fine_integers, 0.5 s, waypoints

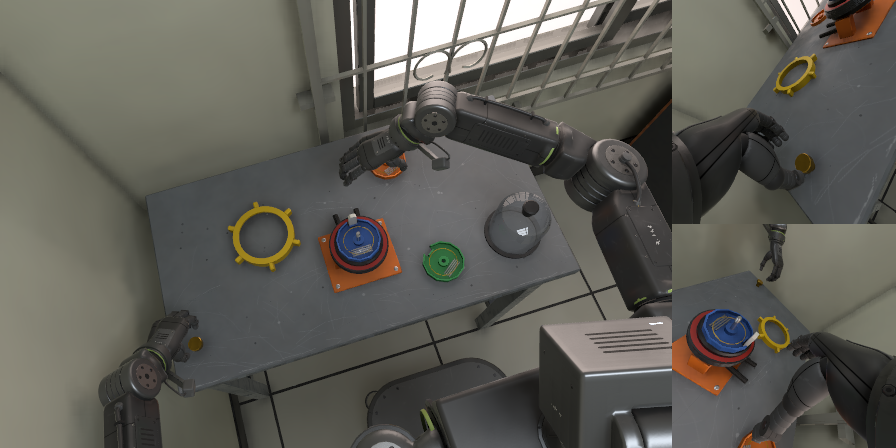R 550 69 164, 5 3 -100, 6 100 3, 81, tips 12 -17 99, 18 96 100, 3 97 101, -11 97 98, -24 94 81. L 368 501 71, 0 0 -100, -92 39 0, 44, tips 13 -11 104, 18 -68 105, 3 -68 105, -11 -68 102, -23 -70 92. Base. Camera 128 219 1044, 37 -5 -93, -29 -96 -6
54965,6869,16443,915,30917,464,8060,1218,-1736,9924,1767,9647,10004,324,9655,10129,-1057,9734,9793,-2355,9418,8125,36823,50144,7060,17402,-26156,38,4429,1270,-1101,10446,1768,-6774,10498,326,-6807,10543,-1058,-6841,10229,-2291,-6995,9213,0,0,0

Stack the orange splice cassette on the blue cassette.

64894,360,4796,2568,30444,365,8060,1222,-1756,9914,1762,9636,10013,330,9661,10123,-1051,9752,9784,-2343,9476,8081,36815,50168,7038,17399,-26150,42,4451,1284,-1059,10450,1765,-6793,10499,330,-6766,10471,-1061,-6883,10224,-2280,-6993,9214,4,-9,0
